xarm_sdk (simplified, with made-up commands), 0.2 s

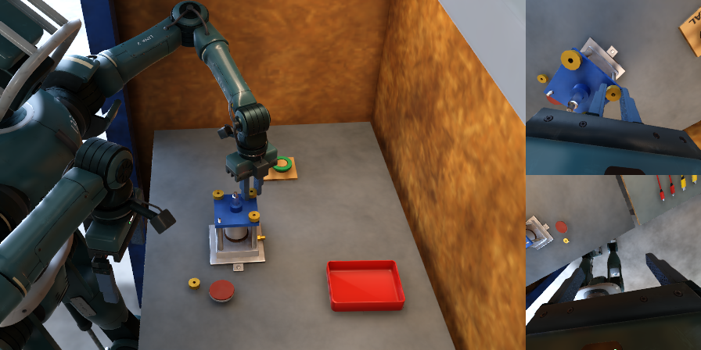R 299 -186 366, 0 0 -100, 0 -100 0, 110. L 416 263 136, -1 0 -100, 71 71 0, 24. Base. Camera 610 -768 1105, -12 74 -66, 98 17 2
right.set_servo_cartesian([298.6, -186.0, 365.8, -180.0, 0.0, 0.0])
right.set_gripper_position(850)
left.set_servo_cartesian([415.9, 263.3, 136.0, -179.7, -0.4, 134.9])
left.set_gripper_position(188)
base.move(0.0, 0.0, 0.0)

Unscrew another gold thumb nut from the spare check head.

right.set_servo_cartesian([299.0, -186.3, 365.6, -180.0, 0.0, 0.0])
left.set_servo_cartesian([417.9, 262.3, 136.0, -179.7, -0.4, 162.9])
left.set_gripper_position(0)
base.move(0.1, -0.1, 0.0)
